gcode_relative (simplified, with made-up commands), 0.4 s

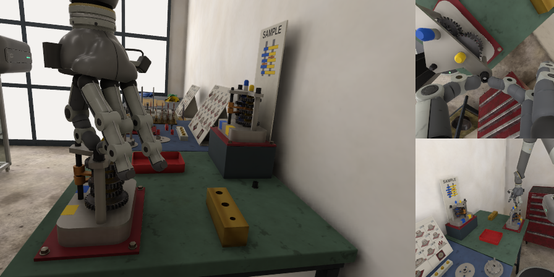R 342 -301 172, 1 -2 -100, 51 -86 2, 11, tips 0 -19 158, 30 108 170, 0 15 161, -30 116 163. Base. Camera 356 -711 300, 37 89 -25, 93 -37 8

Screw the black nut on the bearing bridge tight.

G91 G1 X-0.1 Y0.8 Z0.5 A0.0 B0.1 C51.2 S13.1
M100 (thumb) 0.0 1.5 -0.1
M100 (index) 0.0 6.3 -4.3
M100 (ring) 0.0 4.6 -3.7
